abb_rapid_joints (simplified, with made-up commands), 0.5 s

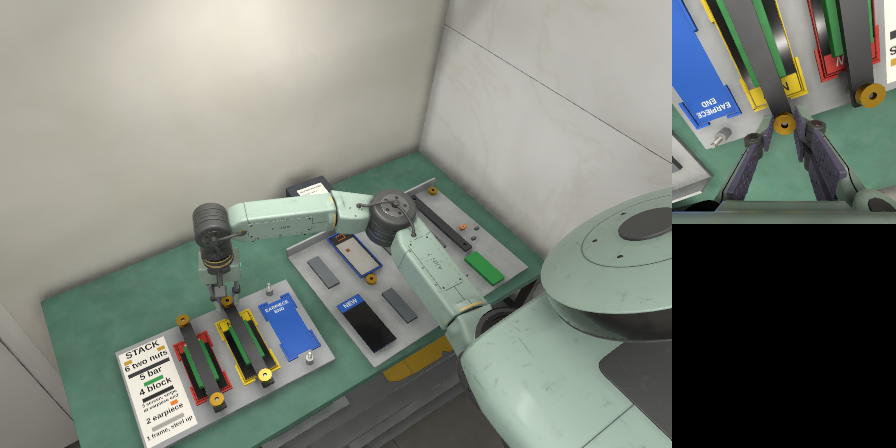R joints 9 98 -87 82 -82 94 -85, 719 314 66, 0 0 -100, 38 93 0, 26. Torso joints 589. Base. Camera 62 479 1021, 56 -39 -73, -53 -84 4
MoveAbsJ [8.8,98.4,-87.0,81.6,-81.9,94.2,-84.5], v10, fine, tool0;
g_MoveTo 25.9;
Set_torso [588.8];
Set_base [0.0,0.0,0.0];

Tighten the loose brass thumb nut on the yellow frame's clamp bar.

MoveAbsJ [9.0,100.8,-89.8,81.9,-79.2,91.5,-19.7], v30, fine, tool0;
g_MoveTo 23.9;
Set_base [0.0,-0.1,0.0];
